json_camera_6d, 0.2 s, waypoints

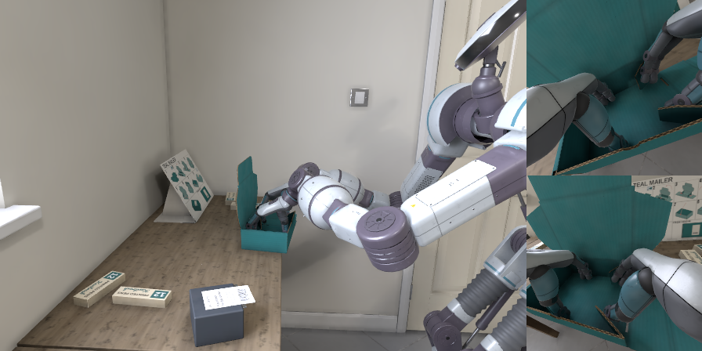R 43 172 1440, -13 91 -40, -98 -6 18, 60, tips 21 18 153, 30 98 154, 6 99 154. L 23 222 1335, -2 95 33, 99 7 -13, 97, tips 22 0 154, 30 -117 155, 6 -118 154. Base. Camera 1333, 1 -97 -24
{"right": {"position": [0.043, 0.172, 1.440], "rotation": [-0.142, -0.417, -0.898, -0.981, -0.060, 0.183], "gripper": 0.060, "thumb": [0.021, 0.018, 0.153], "index": [0.030, 0.098, 0.154], "middle": [0.006, 0.099, 0.154]}, "left": {"position": [0.023, 0.222, 1.335], "rotation": [0.141, -0.319, 0.937, 0.990, 0.066, -0.126], "gripper": 0.097, "thumb": [0.022, 0.000, 0.154], "index": [0.030, -0.117, 0.155], "middle": [0.006, -0.118, 0.154]}, "base": [0.000, 0.000, 0.000]}

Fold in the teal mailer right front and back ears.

{"right": {"position": [0.042, 0.173, 1.440], "rotation": [-0.142, -0.416, -0.898, -0.982, -0.058, 0.182], "gripper": 0.061, "thumb": [0.022, 0.017, 0.154], "index": [0.030, 0.098, 0.154], "middle": [0.006, 0.099, 0.154]}, "left": {"position": [0.024, 0.230, 1.336], "rotation": [0.141, -0.322, 0.936, 0.990, 0.056, -0.130], "gripper": 0.098, "thumb": [0.022, 0.002, 0.154], "index": [0.030, -0.117, 0.155], "middle": [0.006, -0.117, 0.155]}, "base": [0.000, 0.000, 0.000]}
